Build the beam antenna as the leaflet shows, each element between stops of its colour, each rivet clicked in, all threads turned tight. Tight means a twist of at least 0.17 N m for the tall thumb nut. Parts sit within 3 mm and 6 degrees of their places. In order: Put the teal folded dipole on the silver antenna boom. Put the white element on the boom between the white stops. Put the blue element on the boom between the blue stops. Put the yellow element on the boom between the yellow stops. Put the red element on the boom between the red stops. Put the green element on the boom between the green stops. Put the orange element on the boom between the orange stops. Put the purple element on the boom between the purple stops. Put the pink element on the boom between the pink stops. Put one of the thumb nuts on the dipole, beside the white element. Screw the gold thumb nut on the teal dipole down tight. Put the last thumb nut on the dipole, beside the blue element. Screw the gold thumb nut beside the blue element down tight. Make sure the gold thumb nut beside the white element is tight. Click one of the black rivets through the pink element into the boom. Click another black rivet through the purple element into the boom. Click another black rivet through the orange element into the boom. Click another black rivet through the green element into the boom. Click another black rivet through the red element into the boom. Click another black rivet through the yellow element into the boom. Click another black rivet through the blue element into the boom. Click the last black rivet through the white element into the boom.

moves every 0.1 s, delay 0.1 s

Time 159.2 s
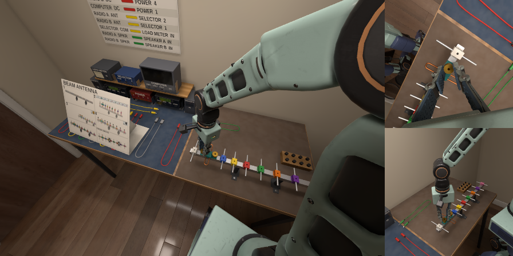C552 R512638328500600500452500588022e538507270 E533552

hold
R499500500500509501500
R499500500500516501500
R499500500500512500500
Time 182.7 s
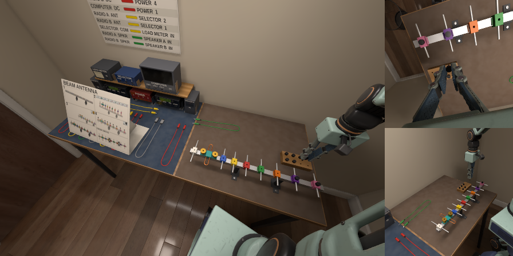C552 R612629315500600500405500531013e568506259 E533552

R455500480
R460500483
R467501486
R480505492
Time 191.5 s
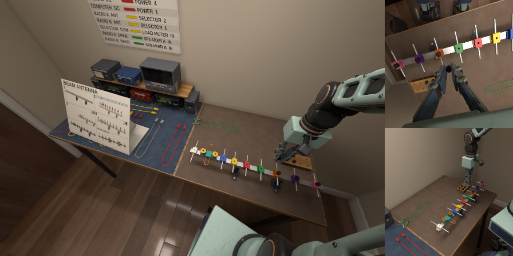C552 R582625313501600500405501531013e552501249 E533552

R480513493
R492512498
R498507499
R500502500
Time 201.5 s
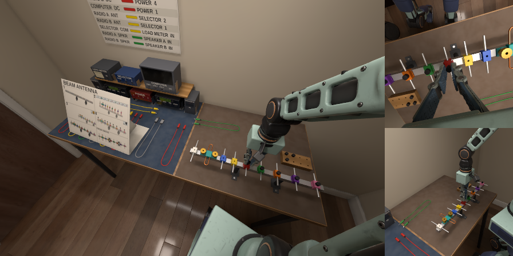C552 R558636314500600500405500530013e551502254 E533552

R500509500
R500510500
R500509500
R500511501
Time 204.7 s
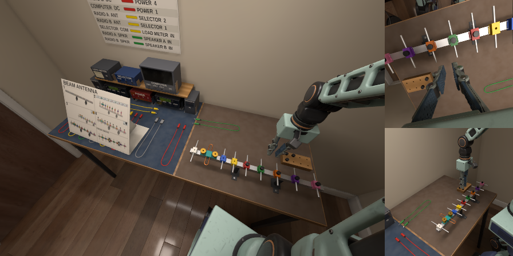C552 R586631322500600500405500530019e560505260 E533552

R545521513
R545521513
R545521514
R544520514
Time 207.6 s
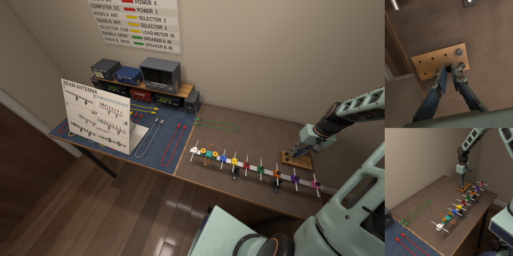C552 R626659335500600500405500530013e589528283 E533552

R499477500
R498463499
R495455499
R486453497
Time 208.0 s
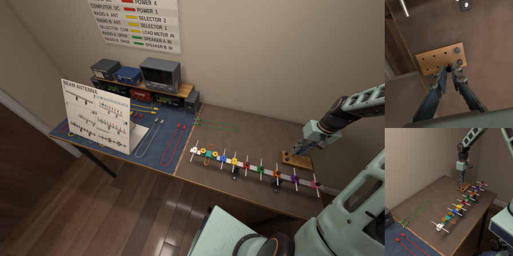C552 R626650335500600500405500530013e586523279 E533552

R476458495
R465468493
R456478492
R451489490
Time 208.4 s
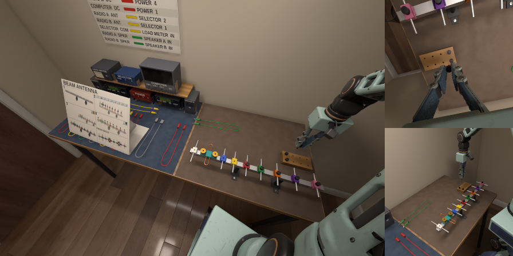C552 R619633333501600501405501530013e576513271 E533552

R449496490
R449499489
R449500490
R449500490
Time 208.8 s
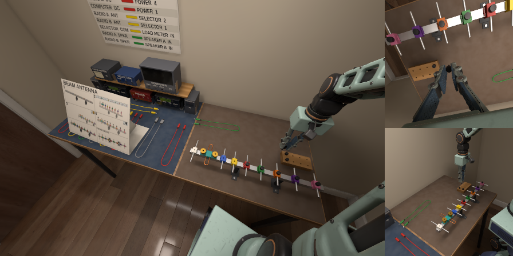C552 R595628328501600500405501530013e564506263 E533552

R449500490
R450500489
R449500490
R450500490
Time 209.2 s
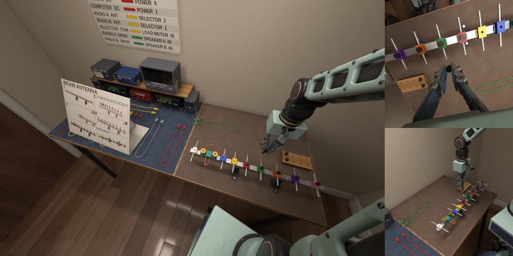C552 R573628323501600500405501530013e554503257 E533552

R451500490
R456500491
R464501493
R477505496
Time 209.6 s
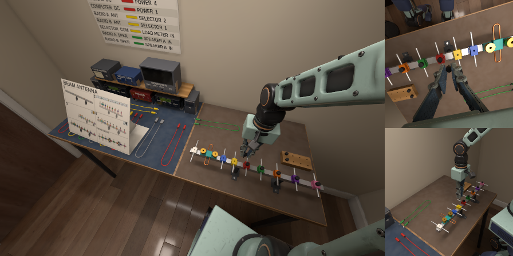C552 R552628318501600500405501530013e548501252 E533552

R489509498
hold
R500502500
hold
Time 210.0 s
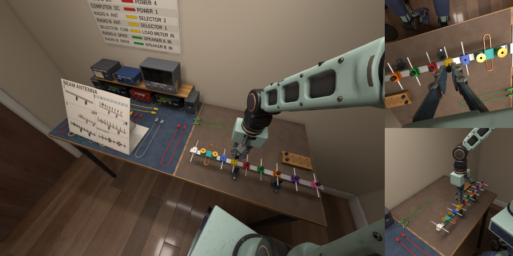C552 R545631317501600500405501530013e547501252 E533552

hold
R501504501
R500508501
R500510500
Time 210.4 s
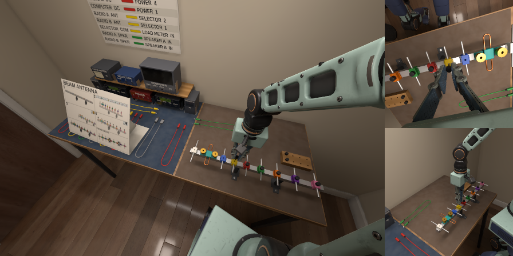C552 R546631317500600500405500530013e548502253 E533552

R500509500
R500509500
R500510500
R500510500
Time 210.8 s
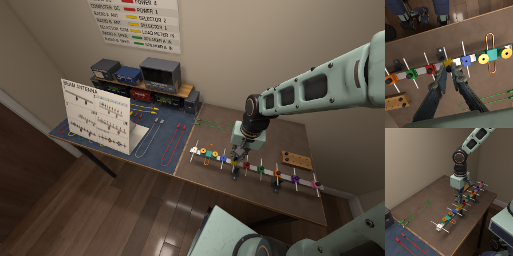C552 R545636317500600500405500530013e549502256 E533552

R500509500
R500509500
R500509500
R500511500
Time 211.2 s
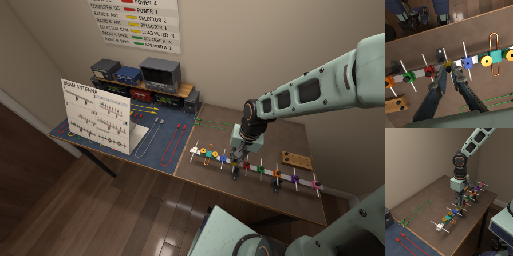C552 R546639317500600500405500530013e550503260 E533552

R500512500
hold
R500511500
R500506500
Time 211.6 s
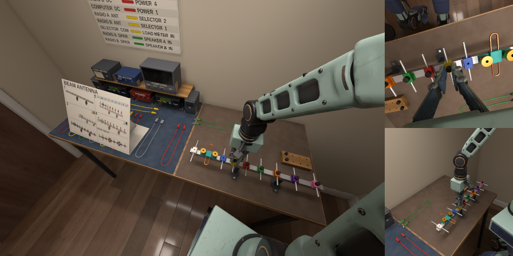C551 R546639318501600500405500530013e550503260 E533552

R500500500
R500499500
hold
hold
R500499500500500500510
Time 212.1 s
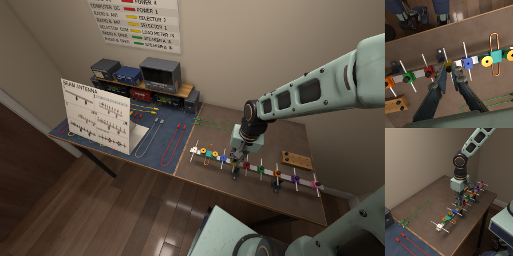C552 R546639317500600500405500530013e550503259 E533552

R500499500500500500506
hold
hold
R500494500
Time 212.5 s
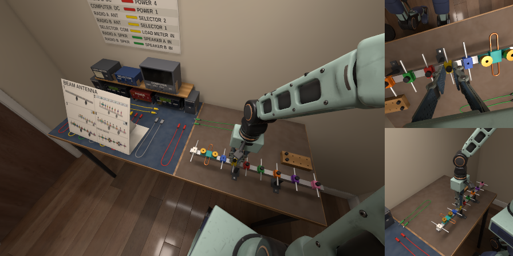C552 R546639317500600500405500530019e550503259 E533552

R500484500
R505475501
R515469502
R528476504
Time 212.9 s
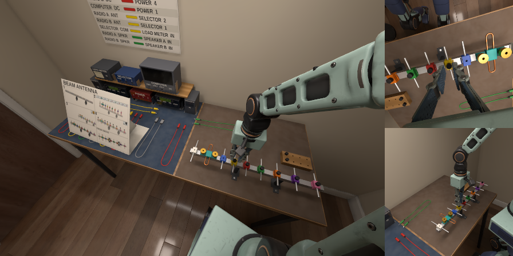C552 R546633317500600500405500530019e548502254 E533552

R540490506
R548504508
R551512508
R549516508
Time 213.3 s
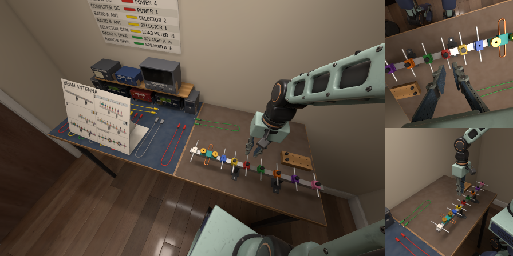C552 R562627320500600500405500530019e551502253 E533552

R548518507
R547520507
R546520507
R546521507
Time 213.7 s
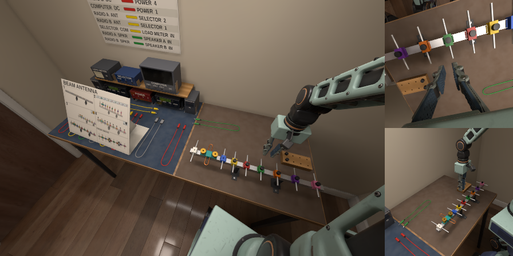C552 R583635324500600500405500530019e561506263 E533552

R547521508
R547521507
R545520507
R537517506
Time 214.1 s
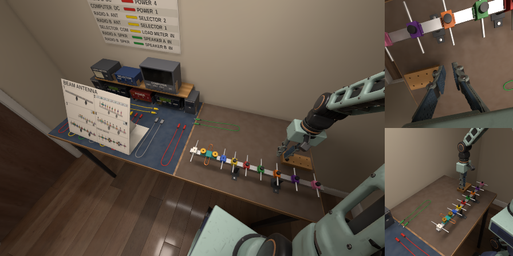C552 R601643327500600500405500530019e573513272 E533552

R527513504
R515507502
R506502501
hold
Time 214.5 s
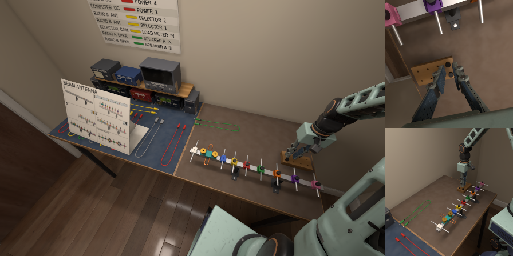C552 R616650329500600500405500530019e581518276 E533552

hold
hold
R500507500
R500514500
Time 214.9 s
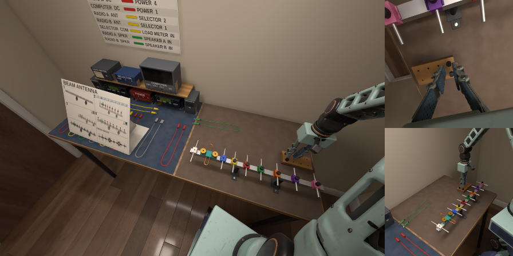C552 R616650329500600500405500530019e581518276 E533552

R500516500
R500516500e508508505
R500513500e507507504
R500510499e505505503
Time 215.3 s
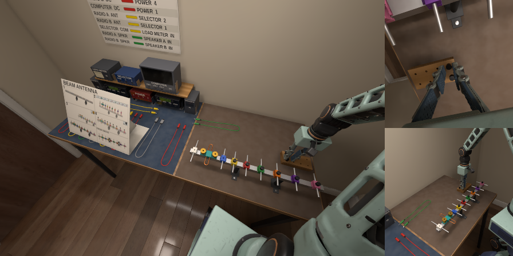C552 R616655329500600500405500530019e584521279 E533552

hold
R500502500
hold
R500500500500500500480
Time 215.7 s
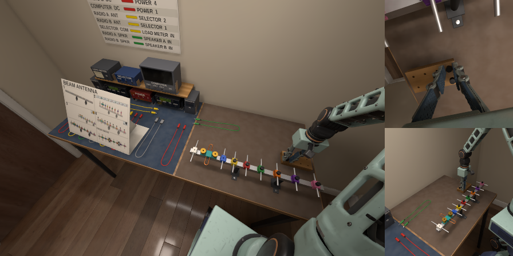C552 R616659329500600500405500530019e585523280 E533552

hold
hold
hold
hold
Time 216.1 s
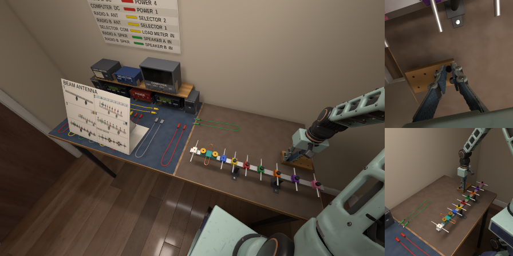C552 R616659329500600500405500530014e585522279 E533552

hold
hold
hold
R500489500
R499477500
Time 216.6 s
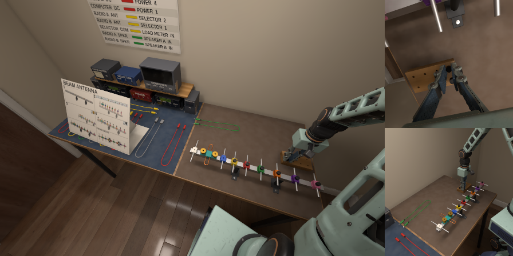C552 R616659329500600500405500530013e585522279 E533552

R497463500
R494455500
R486453499
R476458498
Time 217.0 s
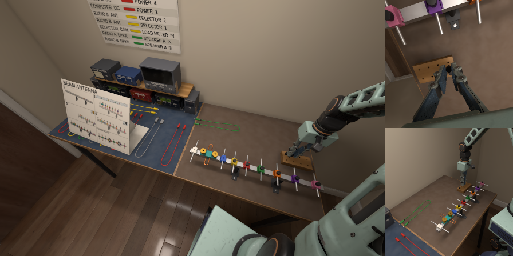C552 R615644329501600501405500530013e579516273 E533552

R464469497
R455478496
R451489496
R449496496
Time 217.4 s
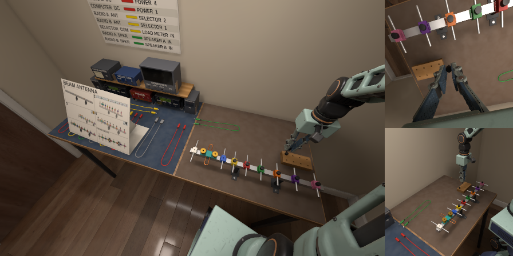C552 R600630327501600501405501530013e567508264 E533552

R450500496
R448500495
R449500495
R449500496
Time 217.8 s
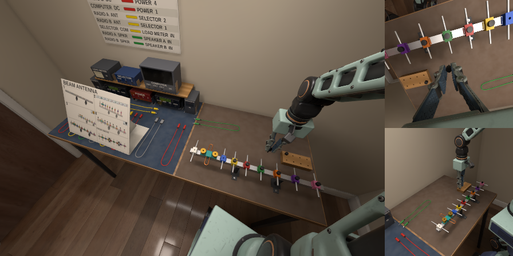C552 R578628325501600500405501530013e557504259 E533552

R449500496
R448500496
R449500496
R450500496
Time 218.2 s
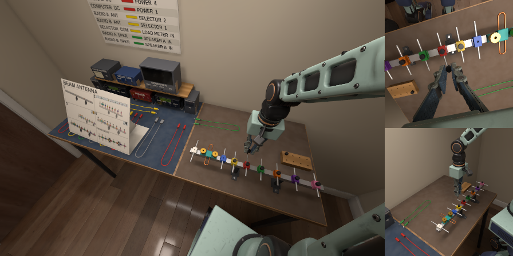C552 R556628323501600500405501530013e551502255 E533552

R455500496
R464501497
R478505498
R490509499
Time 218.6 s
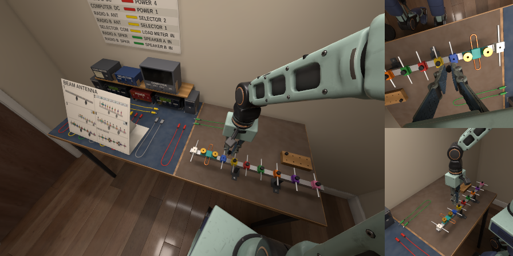C552 R537629321501600500405501530013e547502255 E533552

R497507500
R499502500500500501500
hold
R501500500
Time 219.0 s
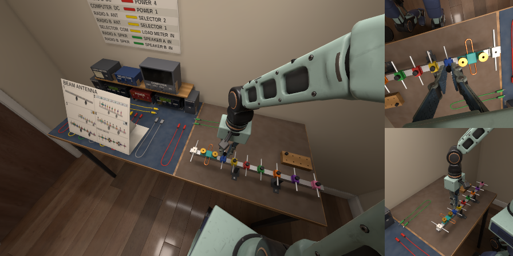C552 R534631321500600500405500530013e547502256 E533552

hold
hold
R500504500
R500508501
